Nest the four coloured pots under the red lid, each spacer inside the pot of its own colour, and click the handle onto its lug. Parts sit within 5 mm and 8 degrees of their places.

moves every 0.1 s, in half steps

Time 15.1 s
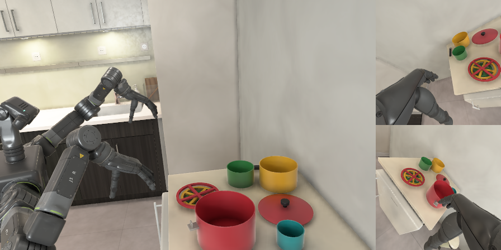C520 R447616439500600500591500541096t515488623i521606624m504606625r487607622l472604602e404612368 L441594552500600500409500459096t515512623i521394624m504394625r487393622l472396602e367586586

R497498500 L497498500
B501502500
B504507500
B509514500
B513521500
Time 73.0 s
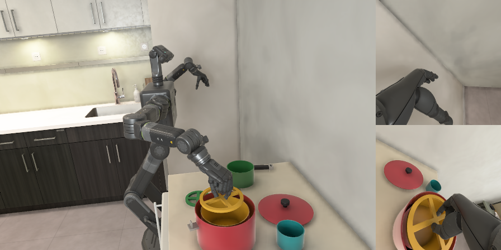C520 R518642458497600494591500458009t515529624i515562625m506545563r490543556l478542551e440593522 L518614793500600500422500438096t515512623i521394624m504394625r487393622l472396602e435610793

R510500478
R502498494
hold
hold
hold
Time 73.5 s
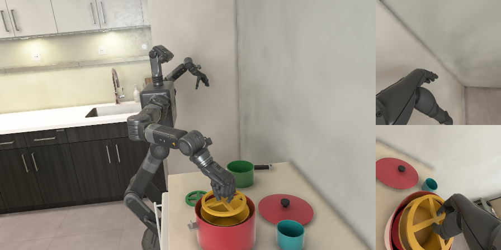C520 R519642455497600493589500455009t515529624i515562625m506545563r490543556l478542551e443594521 L517614793501600500422500437096t515512623i521394624m504394625r487393622l472396602e435610793

hold
R504516501500502503500
R507540501501504506500
R506570502
R504592501
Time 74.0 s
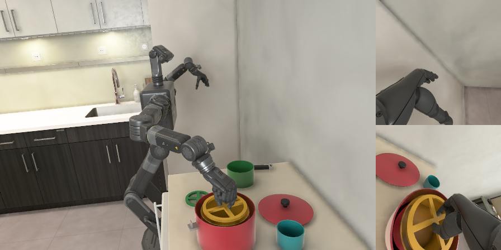C520 R520650455495600494589502454009t515529624i515562625m506545563r490543556l478542551e445595521 L518614794500600500422500437096t515512623i521394624m504394625r487393622l472396602e435610793

R500596500
R500588500
R502570501
R502554501
R502538501
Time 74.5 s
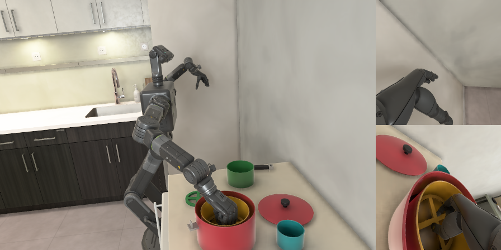C520 R520671455495600494589502454009t515529624i515562625m506545563r490543556l478542551e450598521 L518614793500600500422500437096t515512623i521394624m504394625r487393622l472396602e435610793

R502524501
R503510503
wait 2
R502500501
hold
Rt501511497i502491497
R502502501t500501500i500499500
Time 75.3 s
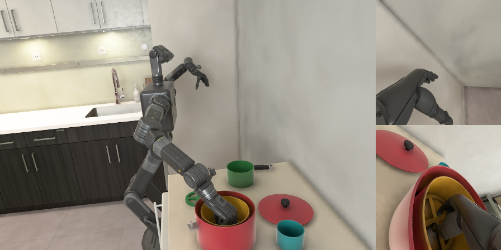C520 R520674455495600493589502454009t515529624i515562625m506545563r490543556l478542551e451599521 L518614794500600500422500437096t515512623i521394624m504394625r487393622l472396602e435610793

Rt500499500i500501500
Rt500499500i500502500
Rt500499500i500502500
Rt500498500i500503500
R504502501t500495499i499508500m500499504r500498503l501498502
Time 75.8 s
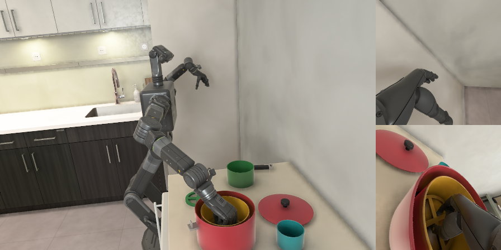C520 R519674455495600493589502454013t515526625i516563625m506545563r490543556l478542551e451599521 L518614794500600500422500437096t515512623i521394624m504394625r487393622l472396602e435610793

Rt500494500i499510501r500499503l500499503
Ri499511501m500499508r500498506l501498506
Rt501500500i500509501l500499504
R503490500t500502500i500508500
R503470500i500505500m500500502r500500502l500500502
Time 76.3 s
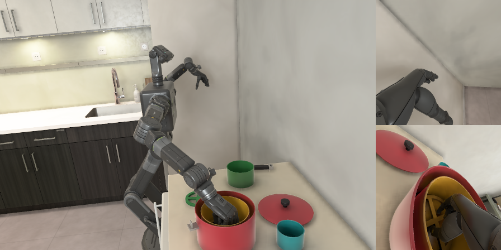C520 R520674455495600493589502454022t515522624i515574625m506543571r490541562l478540557e451599521 L518614794500600500422500437096t515512623i521394624m504394625r487393622l472396602e435610793

R503436500t500501500i500499500m500500503r500500502
R502404501i500496500r500500502
R500384500i500495500r500500502l501500501
R502378501l501500501
R503384503r500499501
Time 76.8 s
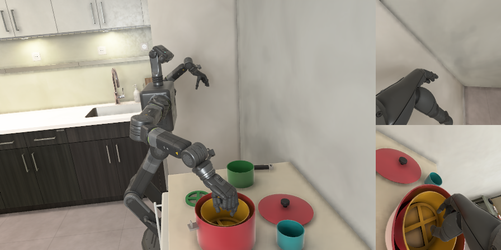C520 R520650455495600493589502454020t515523624i515572625m506543574r490541565l479540559e445594521 L517614794501600500422500437096t515512623i521394624m504394625r487393622l472396602e435610793

R503398503r500499501l500499501e500504497
R502430501
R503466500
hold
hold
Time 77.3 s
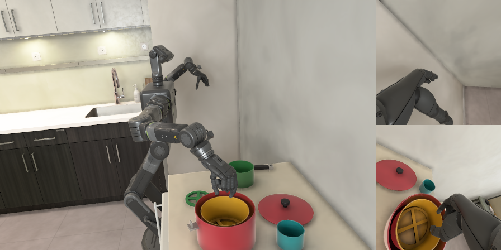C520 R519636455495600493589502454019t515523624i515571625m506543574r490540566l478539560e445595521 L518614793500600500422500438096t515512623i521394624m504394625r487393622l472396602e435610793

hold
R503498503
hold
Rt500497501i500504501m500501502
Rt500483502i500521499m499505514r500501505l501500502
Rt498464498i501537494m497531537r498512532l500501518
Rt499452487i504548484m496560538r494549548l496525542
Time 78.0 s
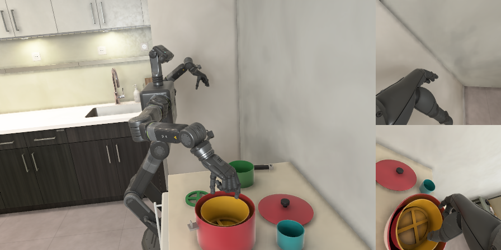C520 R520636455495600493589502454048t514507626i515590625m505549590r490540575l479538564e445595521 L518614793500600500422500437096t515512623i521394624m504394625r487393622l472396602e435610793

Rt499459482i506539482m499573521r497578536l491566537
Rt499474484m500561499r498574510l491582508
Rt502489491m501533492r502543493l494560486
Rt502496495r502516493l500525483
Rt502500499i500501500m500501500r501507497l500507492
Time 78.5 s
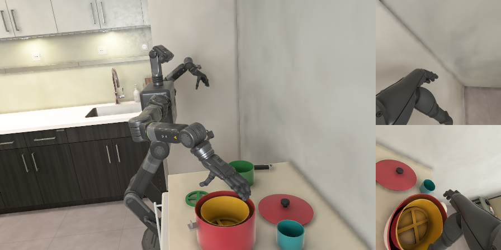C520 R520636455495600493589502454096t515464607i521629607m504629609r487624608l470620589e445595521 L518614793500600500422500437096t515512623i521394624m504394625r487393622l472396602e435610793

R506500512t500504504i500496505m500495505r500500502l501500500
R512502530501502498500m500495504r500498503
R520504558i500494505m500496504l501499502
R528508587501504498500t500502501i500497501m500499500l501499501
R532510603503504500500t500505503i500495502m500498501
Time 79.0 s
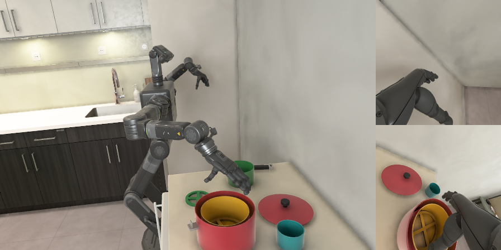C520 R524637468495600494588501452096t515469611i521624612m504624613r487624611l471620590e440593522 L517614793500600500422500437096t515512623i521394624m504394625r487393622l472396602e435610793

R535512610503504500500t500502501i500499501m500499500
R536510611504504498500t500504502i500497502m500498501
R537512610504504498500t500508505i500494504m500496502
R537512610503504497500t500499500i501500500m500501500
R536514609503506497500t500502501i500499500m501500500
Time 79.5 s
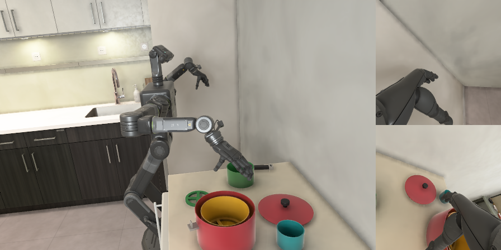C520 R533641496497600496586500449096t515475615i521619615m504622615r487624611l472618592e436590523 L518614794500600500422500437096t515512623i521394624m504394625r487393622l472396602e435610793

R535516610504506498500t500494497i500504498m500502500
R534520607m500501500
R536524609503504500500i500503499
R536526606504506498500t500499499
R534526604
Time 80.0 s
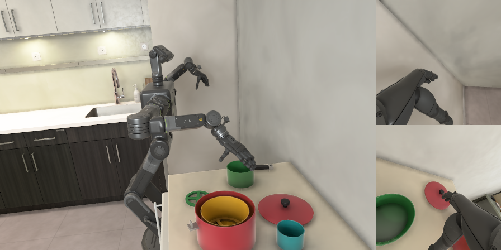C520 R541646524498600499583501445096t515470613i521623613m504623614r487624611l472618591e443593522 L518614794500600500422500437096t515512623i521394624m504394625r487393622l472396602e435610793

R533528606501504498500
R532526600501504498500
R530524591504504498500
R526518570
R517512549501502498500
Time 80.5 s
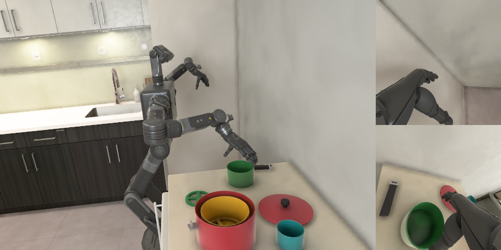C520 R548652546500600500582500442096t515470613i521623613m504623614r487624611l472618591e458600521 L518614794500600500422500437096t515512623i521394624m504394625r487393622l472396602e435610793

R510506526500502500500
hold
hold
hold
R503500500
R503504500
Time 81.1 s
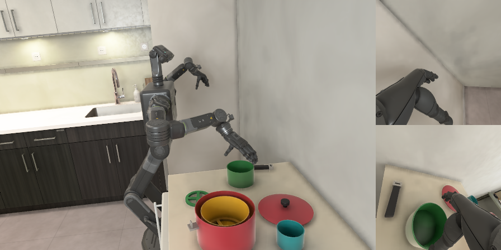C520 R549653549500600500581500442096t515470613i521623613m504623614r487624611l472618591e461602521 L517614794501600500422500437096t515512623i521394624m504394625r487393622l472396602e435610793

R504520501
R504536501
R503544500
R503544500
R503534500
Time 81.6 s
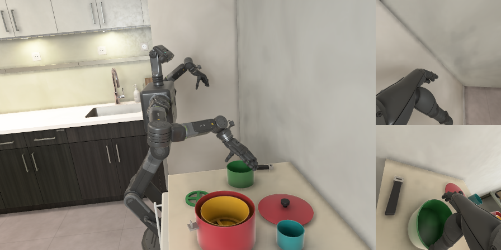C520 R549662549500600500581501442096t515470613i521623613m504623614r487624611l472618591e462603521 L518614794500600500422500437096t515512623i521394624m504394625r487393622l472396602e435610793

R503520500
R501508498
hold
hold
Ri500498501m500499500l500499501
R503500500t500506504i500493505m500493505r500494505l500494506
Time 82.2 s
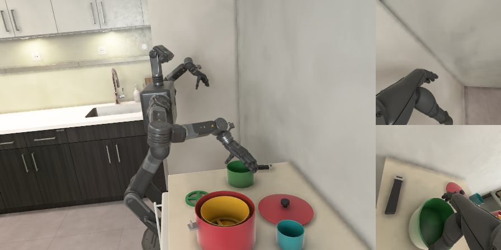C520 R549664549500600500581500442096t515471613i521622614m504623615r487624611l472617592e462604521 L518614794500600500422500437096t515512623i521394624m504394625r487393622l472396602e435610793

Rt500512507i500487508m500488508r500488508l500489509
Ri500488508m500488508r500488508l500495504
Rt500506504i500495503m500495503r500494504l500495504
R500502500500500500500t500502501i500498501m500500499r500497502l500500499
Rt500511504i500492502m500498499
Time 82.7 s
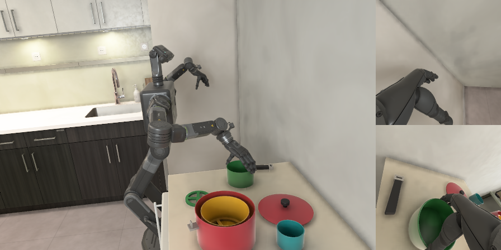C520 R549664549500600500581500442096t515476617i521615619m504615621r487613619l472607600e462604521 L518614794500600500422500437096t515512623i521394624m504394625r487393622l472396602e435610793

Rt501521506i499487504m500494500r500496501l500501499
Rt501522506i499486504m500493501r500495501
Rt500525507i499482506m500488504l500498502
Rt499526506r501496501l500496503
Rt498525506r501497501
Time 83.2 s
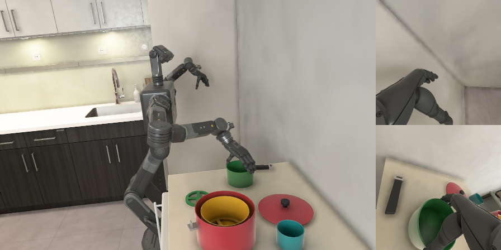C520 R549663549500600500581500442096t516479618i521613620m503614622r487612619l472605602e462604521 L517614794501600500422500437096t515512623i521394624m504394625r487393622l472396602e435610793

Rt497526506
R504502498
R504500498
R504492498
R503478497
R500458490
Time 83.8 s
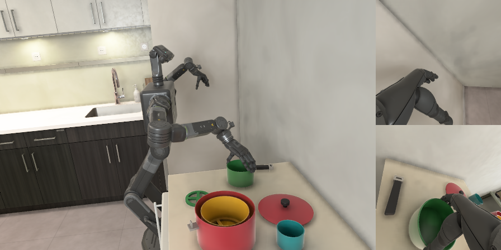C520 R549661548500600500581500442096t516480619i521614620m503614622r487613618l472604602e462603521 L518614794500600500422500437096t515512623i521394624m504394625r487393622l472396602e435610793

R495442478
R486432453t497524505i499481506m502488502r501495502
R478432431
R473436412
R473440403e435472501
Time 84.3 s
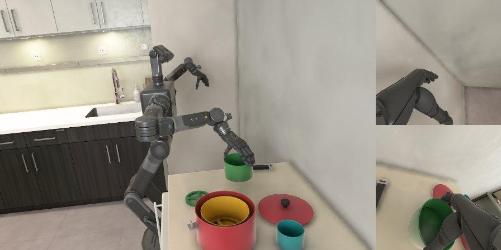C520 R544646533500600500581500442096t516480619i522614620m504614622r488613619l472604602e451596521 L518614794500600500422500437096t515512623i521394624m504394625r487393622l472396602e435610793

R472440398e442482505
R472442401t496523505r501494502
R471442399
R471442399
R469448398
